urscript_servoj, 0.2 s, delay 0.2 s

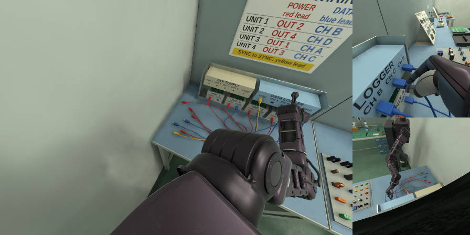R joints -43 28 76 84 -1 -64 124, -63 -734 1030, 23 -71 -67, -95 -30 0, 0, tips 8 33 104, 13 47 106, 5 38 53, -8 34 48, -18 33 44. Torso joints 814. Base. Head -45 55. Camera 94 -45 1525, 41 -41 -82, -71 -71 0
servoj([-0.7423, 0.4922, 1.3275, 1.4691, -0.0120, -1.1139, 2.1611])
rq_move(255)
set_thumb([0.008, 0.033, 0.104])
set_index([0.013, 0.047, 0.106])
set_middle([0.005, 0.038, 0.053])
set_ring([-0.008, 0.034, 0.048])
set_little([-0.018, 0.033, 0.044])
set_torso([0.814])
set_base([0.000, 0.000, 0.0000])
set_head([-0.7841, 0.9613])

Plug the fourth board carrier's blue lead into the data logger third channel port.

servoj([-0.7513, 0.4702, 1.3383, 1.4979, -0.0049, -1.1037, 2.1521])
rq_move(254)
set_thumb([0.015, 0.052, 0.097])
set_index([0.018, 0.025, 0.097])
set_middle([0.005, 0.038, 0.052])
set_ring([-0.009, 0.034, 0.048])
set_little([-0.018, 0.035, 0.043])
set_base([0.000, -0.001, 0.0016])
set_head([-0.7825, 0.9607])
